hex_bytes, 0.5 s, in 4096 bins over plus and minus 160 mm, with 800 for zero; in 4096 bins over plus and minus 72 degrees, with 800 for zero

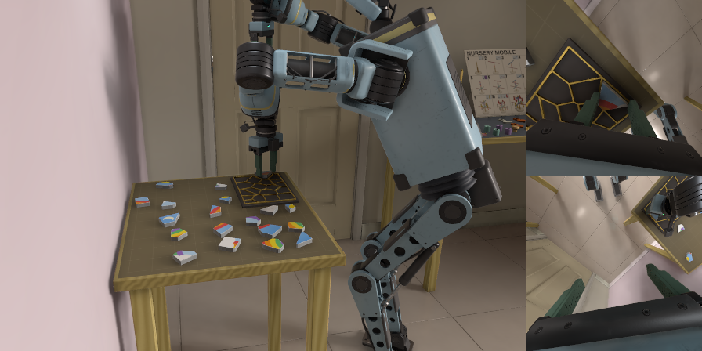R -4 172 1639, 0 100 0, -40 0 -92, 110. L 6 510 1400, 0 100 0, 72 0 69, 50. Base. Camera 542, 0 35 94, 100 1 0

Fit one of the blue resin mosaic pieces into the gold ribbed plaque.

8008008008008008000007FB7FA83C80080080095D800800800
